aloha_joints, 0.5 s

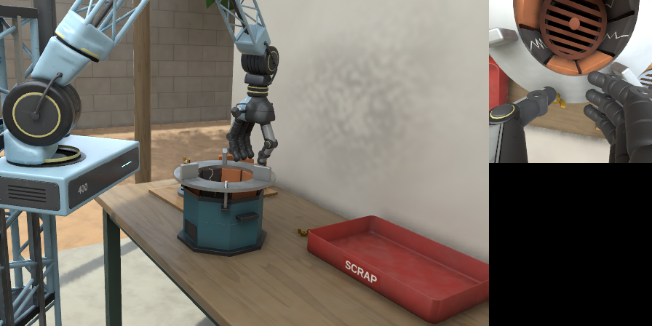R joints -21 30 35 114 -22 43 -80, 433 448 231, -3 2 -100, -85 52 3, 45, tips 0 -34 175, 30 34 178, 0 34 178, -30 34 178. Torso joints 479. Base. Camera 679 -916 576, -19 95 -26, 98 21 5
[-0.369, 0.518, 0.613, 1.995, -0.384, 0.748, -1.391, 0.30, 0.000, -0.034, 0.175, 0.030, 0.034, 0.178, 0.000, 0.034, 0.178, -0.030, 0.034, 0.178, 0.479, 0.000, 0.000, 0.000]

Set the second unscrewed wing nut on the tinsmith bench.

[-0.301, 0.577, 0.669, 1.940, -0.447, 0.799, -1.659, 0.31, 0.000, -0.037, 0.176, 0.030, 0.034, 0.178, 0.000, 0.035, 0.178, -0.030, 0.034, 0.178, 0.479, 0.000, 0.000, 0.000]
